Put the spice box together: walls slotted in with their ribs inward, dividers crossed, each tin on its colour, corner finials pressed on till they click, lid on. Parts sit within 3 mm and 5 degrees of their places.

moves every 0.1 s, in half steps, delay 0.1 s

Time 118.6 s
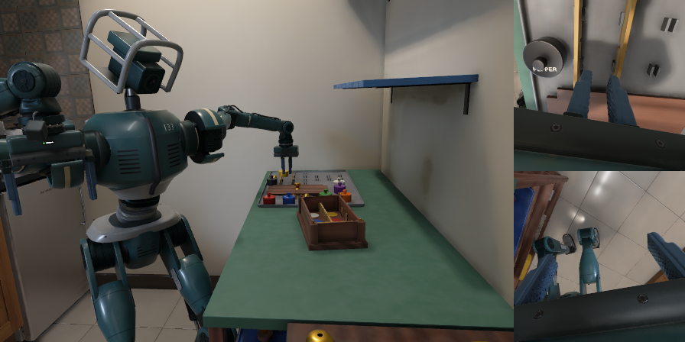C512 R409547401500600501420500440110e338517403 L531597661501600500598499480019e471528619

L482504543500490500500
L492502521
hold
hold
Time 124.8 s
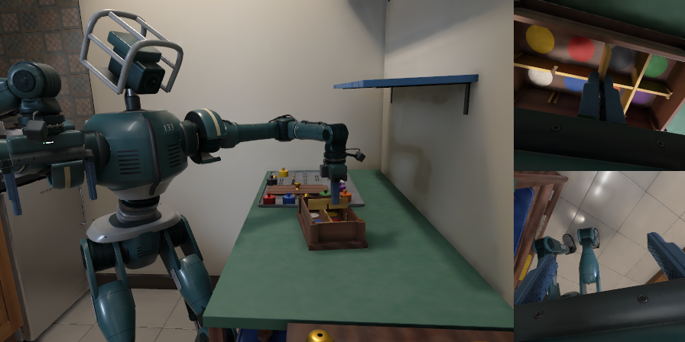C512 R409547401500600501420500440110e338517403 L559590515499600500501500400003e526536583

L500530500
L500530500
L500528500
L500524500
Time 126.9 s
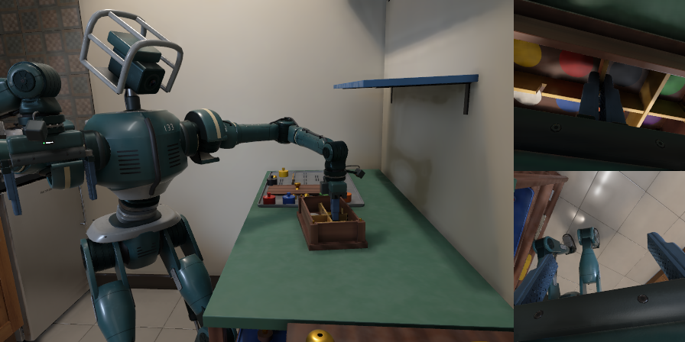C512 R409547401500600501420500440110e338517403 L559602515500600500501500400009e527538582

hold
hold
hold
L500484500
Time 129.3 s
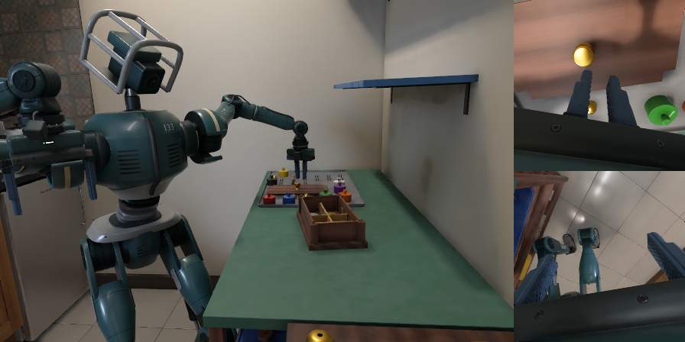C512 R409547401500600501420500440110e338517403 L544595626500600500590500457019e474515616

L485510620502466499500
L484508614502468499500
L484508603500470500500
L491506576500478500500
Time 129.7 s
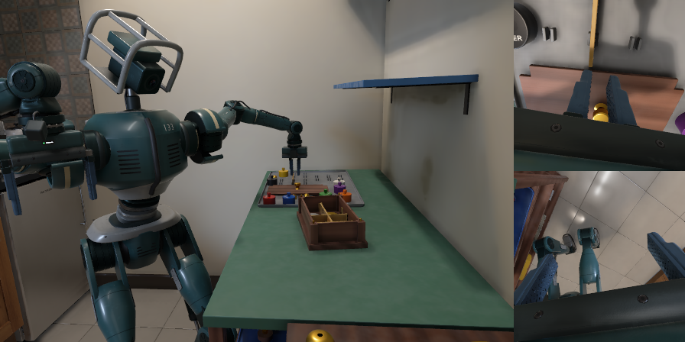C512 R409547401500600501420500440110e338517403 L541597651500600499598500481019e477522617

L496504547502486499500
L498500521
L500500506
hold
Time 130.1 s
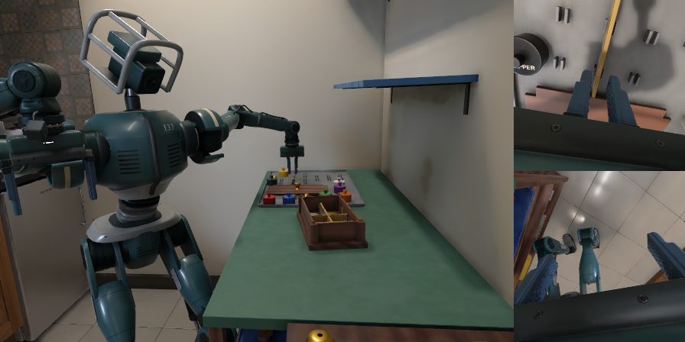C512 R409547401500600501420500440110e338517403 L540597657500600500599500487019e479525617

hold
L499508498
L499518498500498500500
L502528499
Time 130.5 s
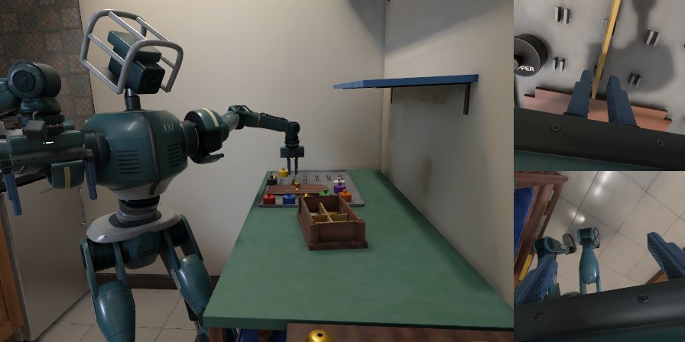C512 R409547401500600501420500440110e338517403 L540599657500600500599500488019e479526617

L502534499
L500532500
L500522500
L502510499
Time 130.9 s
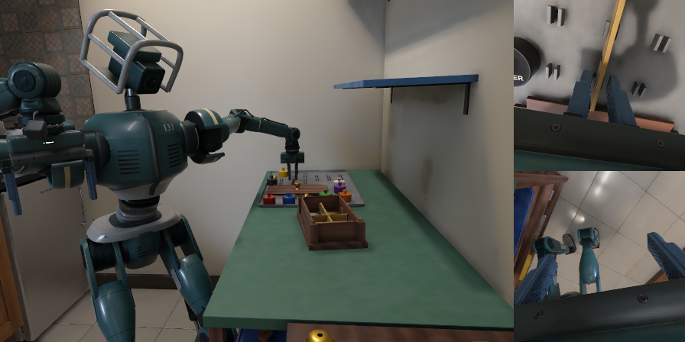C512 R409547401500600501420500440110e338517403 L540606657500600500599500488019e481529617

hold
hold
L498500501500500500480
hold
hold
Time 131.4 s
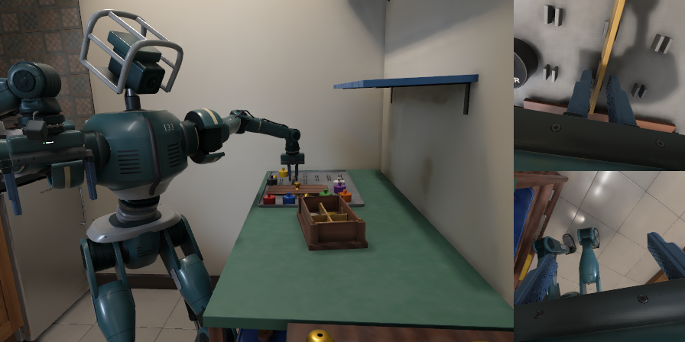C512 R409547401500600501420500440110e338517403 L540606657500600500599500488013e481530617

hold
hold
hold
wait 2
L500484500
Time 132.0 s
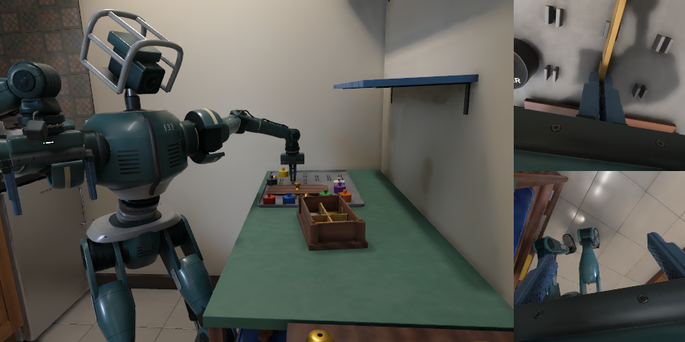C512 R409547401500600501420500440110e338517403 L540606657500600500599500488003e481530617

L501468496
L505456482500506500500
L511452463499512503500
L518458431499522503500e490454495
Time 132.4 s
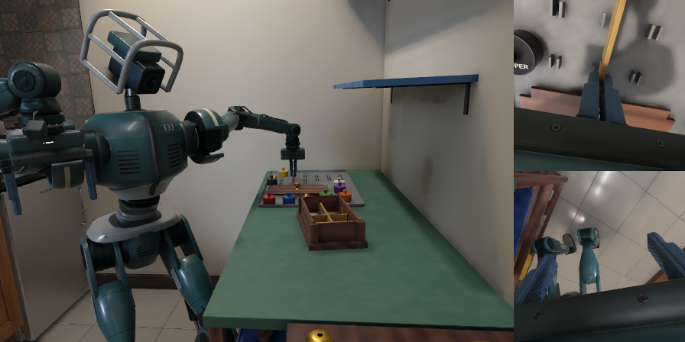C512 R409547401500600501420500440110e338517403 L541597653500600500599500483003e479524617

L526468402500530500500
L527476387500536500500
L524484383498538501500
L523488381498538501500
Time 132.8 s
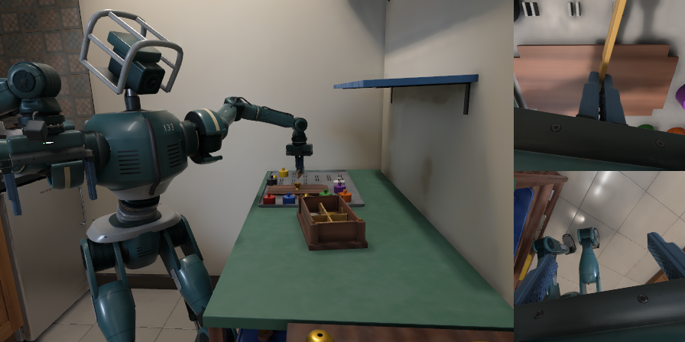C512 R409547401500600501420500440110e338517403 L547592629499600501591501458003e477515616

L521488380498538501500
L516488379498538501500
L514488378498538501500
L512488379498538501500
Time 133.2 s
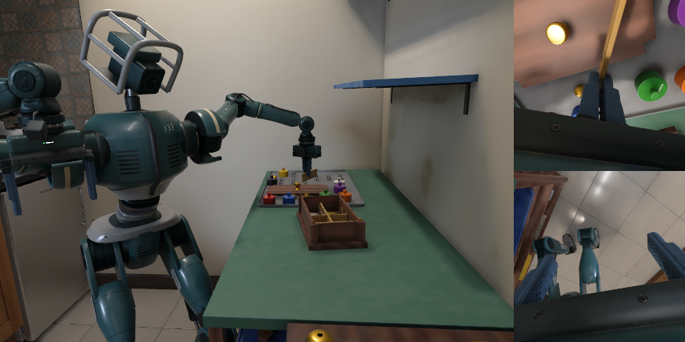C512 R409547401500600500420500440110e338517403 L551589602499600501574501433003e480512614

L510488377498538501500
L506488379500540500500
L501488378497540499500
L499486379498540501500
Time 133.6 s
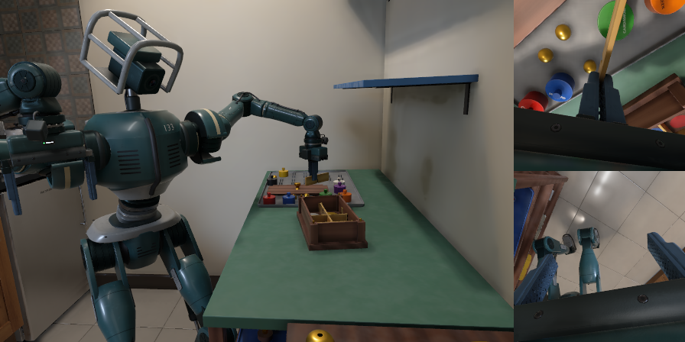C512 R409547401500600501420500440110e338517403 L552586575500600500551501414003e489513611

L497486379498540501500
L493488378498538501500
L489490380500538500500
L487496385500538500500
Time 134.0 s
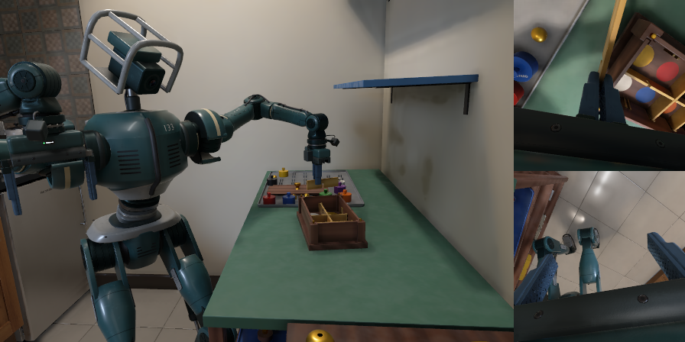C512 R409547401500600501420500440110e338517403 L551583548499600501522501403003e503517604

L486502397498534501500
L489504424498524501500
L494502454500516500500
L495502478
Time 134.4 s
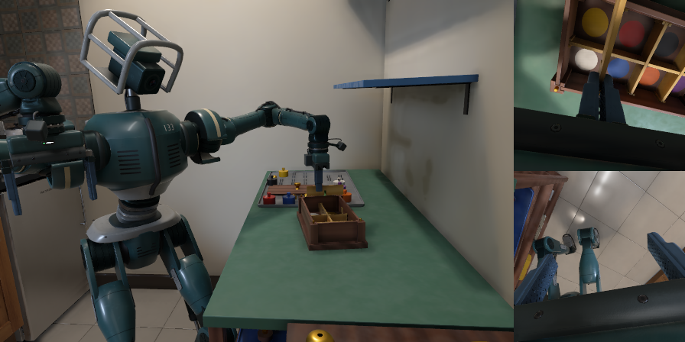C512 R409547401500600501420500440110e338517403 L548583531499600501503501400003e514524597

hold
hold
hold
hold
L498508501497502499500
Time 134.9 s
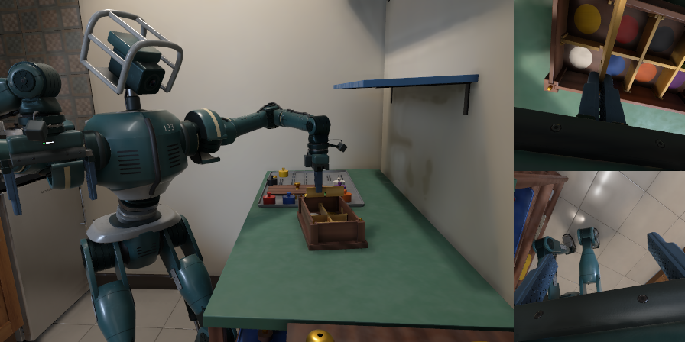C512 R409547401500600501420500440110e338517403 L548584530499600501502501400003e514524597

L494518502
L495522504
L499522503
L500522500
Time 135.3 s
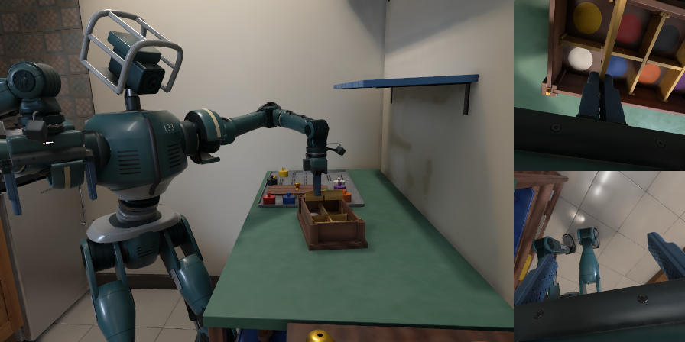C512 R409547401500600501420500440110e338517403 L547588531500600500501500400003e514524597

L499522498
L500528500
L502530499
L500530500
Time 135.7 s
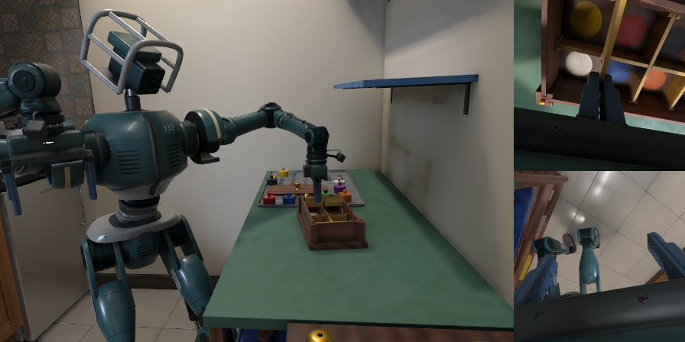C512 R409547401500600501420500440110e338517403 L547594531500600499501499400003e515524597

L500528500
L500522500
L500516500
hold
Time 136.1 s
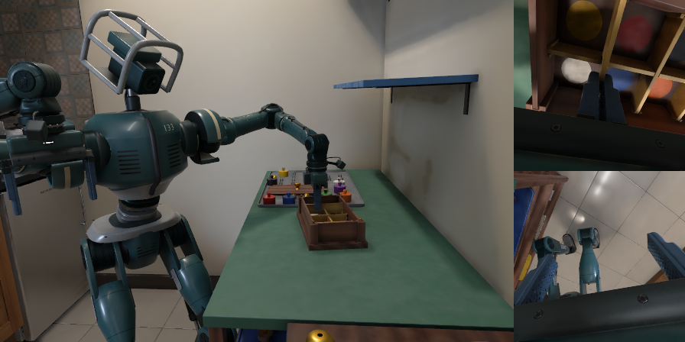C512 R409547401500600501420500440110e338517403 L547599531500600499501499400003e515525596

hold
hold
L500506500
L500514500
L500516500
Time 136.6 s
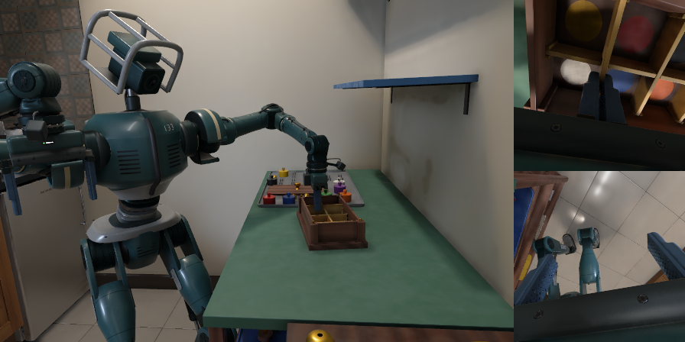C512 R409547401500600501420500440110e338517403 L547600531500600499501499400003e516525596

L500512500
L500508500502500499500
hold
hold
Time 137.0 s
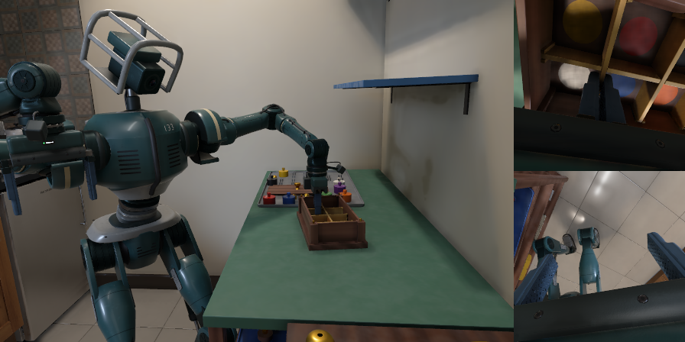C512 R409547401500600501420500440110e338517403 L547602531500600500501500400003e516525595

L500500500500502500510
hold
hold
hold
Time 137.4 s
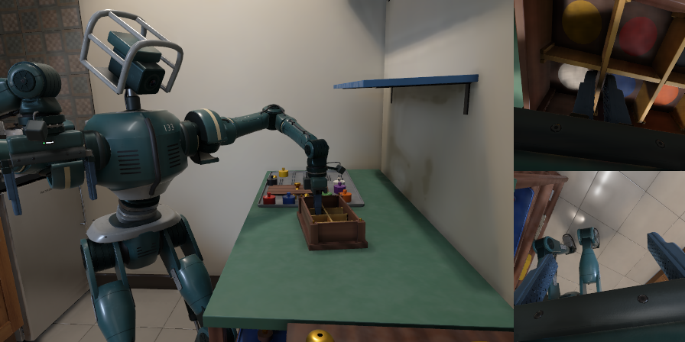C512 R409547401500600501420500440110e338517403 L548602531500600500500500400013e516525595

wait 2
L500484500
L501466502
L502446506498498501500
L506436513499494503503
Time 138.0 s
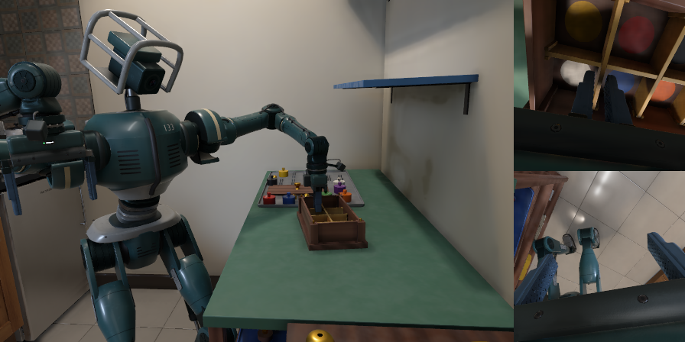C512 R409547401500600501420500440110e338517403 L548597531500600500501500400013e514524597

L519452540499482504500
L531478570500468506500e467482527
L536494594499460509500
L534500609499454509505
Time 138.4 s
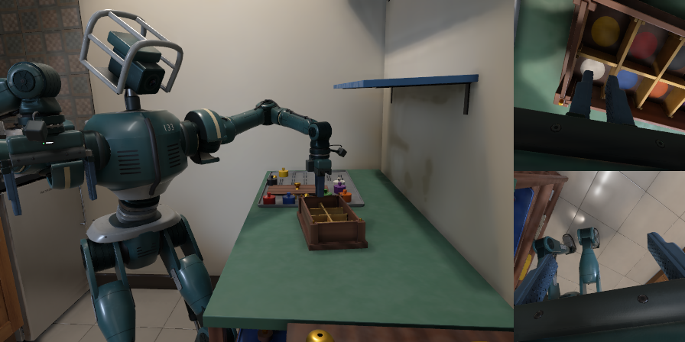C512 R409547401500600501420500440110e338517403 L552589542497600499518499402016e508519602

L527504613497452509500
L518504616497450509503
L510506617497450509500
L499506616494452508503
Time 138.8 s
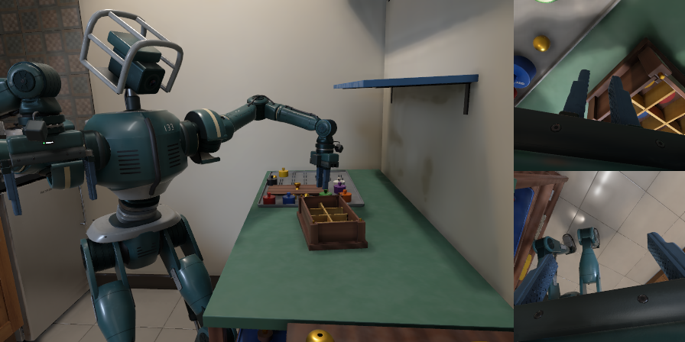C512 R409547401500600501420500440110e338517403 L557589567490599493553500415024e499515607

L491506616494452506500
L482506615494452506500
L474506611494454506500
L468506611494456506503
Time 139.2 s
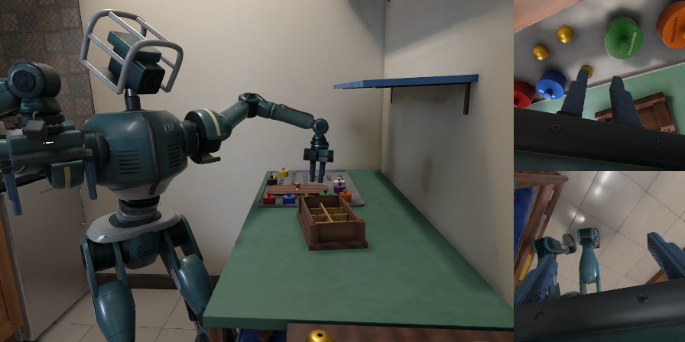C512 R409547401500600501420500440110e338517403 L555591593489598484581499441027e489513611

L461506609493458504500
L454506607493458504500
L448504602493460504500
L445504599492460502500
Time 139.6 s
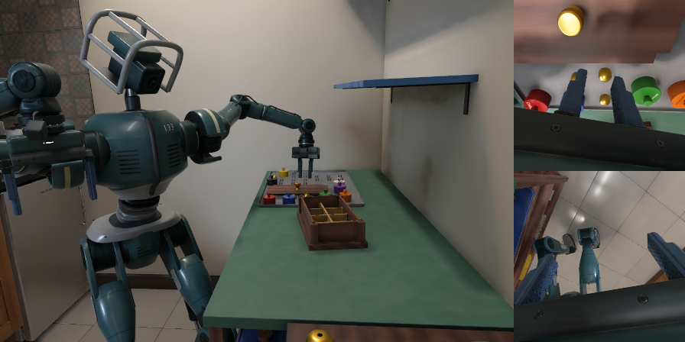C512 R409547401500600501420500440110e338517403 L545592617492596474596500470030e479516615

L441504598494462502500
L436504598494464502500
L435504594494464500500
L433504593494464500500e473524508
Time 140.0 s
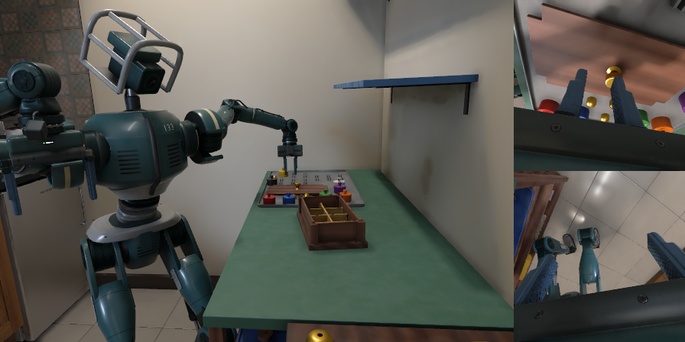C512 R409547401500600501420500440110e338517403 L532593639500595468600500500030e470521618

L433504586494468500500e481526506
L439504574494472500500e489532506
L456504554496480499500e499524503
L472502532498488501500
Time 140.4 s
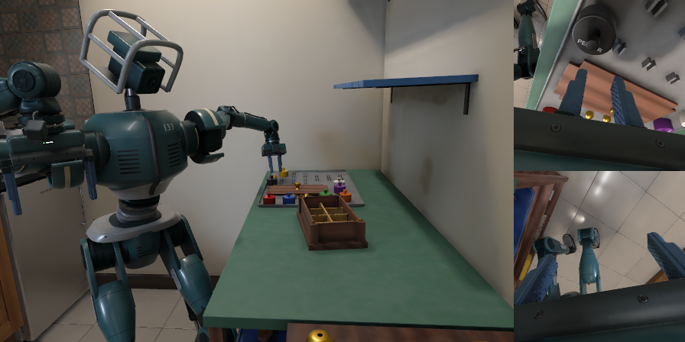C512 R409547401500600501420500440110e338517403 L518594656509593463597500523030e468527619

L488500514
hold
hold
L500500500
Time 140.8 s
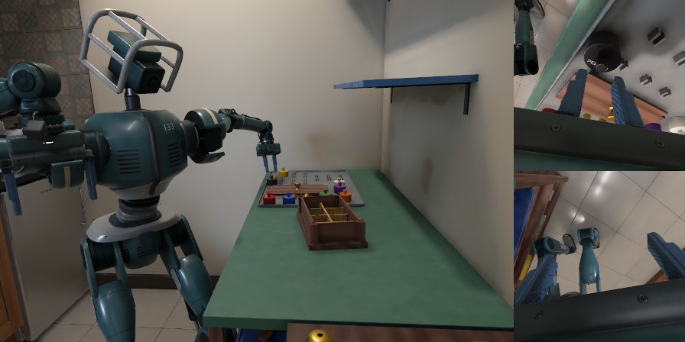C512 R409547401500600501420500440110e338517403 L515594659510592463596500527030e468528619

L500502500
L501514502
L501526504
L501532502
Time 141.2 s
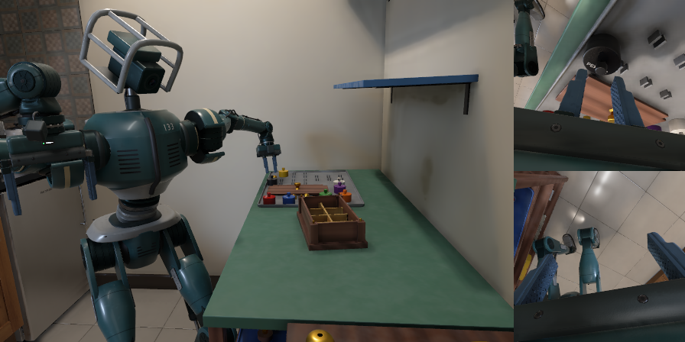C512 R409547401500600501420500440110e338517403 L515597660510592463596500526030e469530619

L500528500
L500516500
L500506500
hold
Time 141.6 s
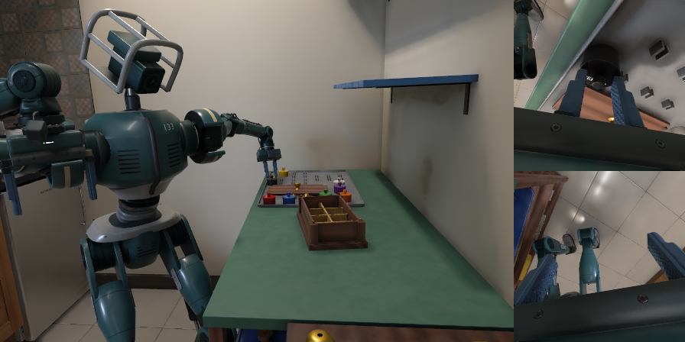C512 R409547401500600501420500440110e338517403 L515601660510592463596500526030e469533619

L500500500500500500479
hold
hold
hold
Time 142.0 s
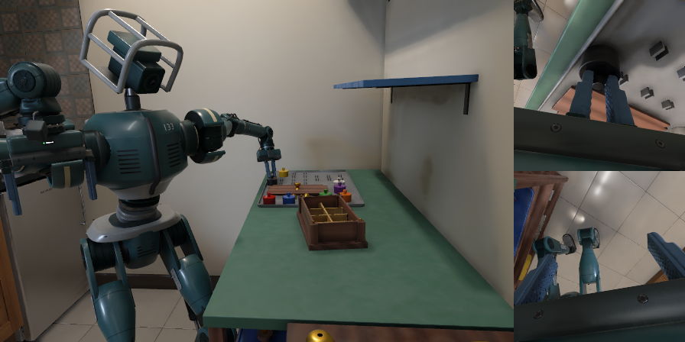C512 R409547401500600501420500440110e338517403 L515601660510592463596500526014e469533619

hold
hold
L500484500
L501468497
L514456483
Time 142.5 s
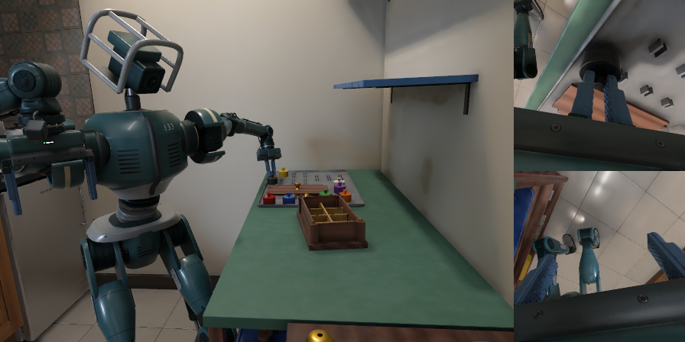C512 R409547401500600501420500440110e338517403 L516598660510593463596500526013e469531619

L529454466499502498500
L548464441500504500500e492454496
L565478421500504500500e502454493
L574482408500504500500e508460491
